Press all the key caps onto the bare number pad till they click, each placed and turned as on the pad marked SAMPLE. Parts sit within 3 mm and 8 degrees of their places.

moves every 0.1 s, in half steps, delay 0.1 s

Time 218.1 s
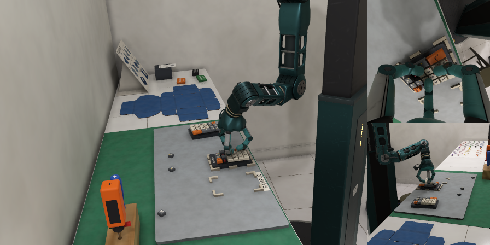C523 R533653536500600500557500418022t500481636i517510636m483510636e591607565

hold
Rt500505500i496498500
R500502500t500504500i496498500m505497500
R500504500t500504500i496498500
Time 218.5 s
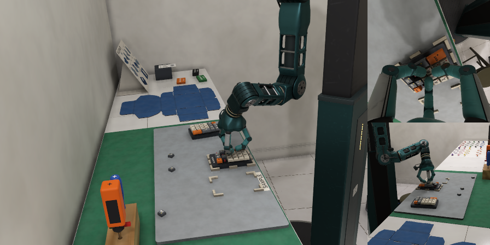C523 R533653536500600500557500418013t500486636i513508636m487507637e591607565

R500506500t500500499i499499499m501499499
R500510500t500502498i496498497m504498497
R502514500t500499500i499500500m501499500
R502514500t500502500i497498499m503498499
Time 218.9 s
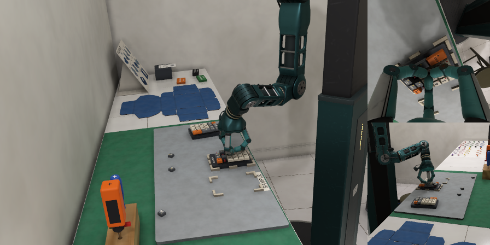C523 R533655536500600500557500418005t500488635i510506635m491505635e591607565

R502514500t500503499i496497498m505497498
Rt500504498i495497497m506497496
Rm505497497
R500512500
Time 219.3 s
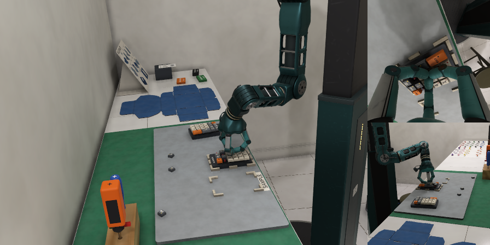C523 R533656536499600500557500418001t500491634i508505634m493504634e591607565

hold
R498510500
R484498498500498498500
R464486495500496498500
R431476488500494500500t500498501i499500500m499500500
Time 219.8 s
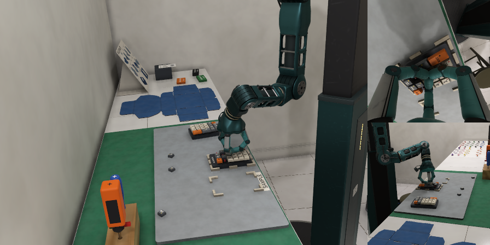C523 R531655535500600500558500418000t500491634i508504634m494503633e590607565

R406472481500494500500t500493502i506503502m493504502
R384476478500492500500t500489503i510506502m489507503
R370480476502492502500t500490502
R364486475502490502500
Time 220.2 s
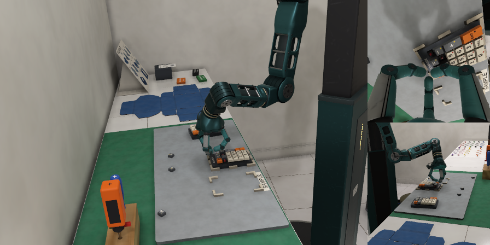C523 R510651532501600500562499421015t500483636i514508635m487508636e577605556

R366492475500488502500i503502501
R380500477498490502500
R398506480499492504500m499501500
R429512486499494504500
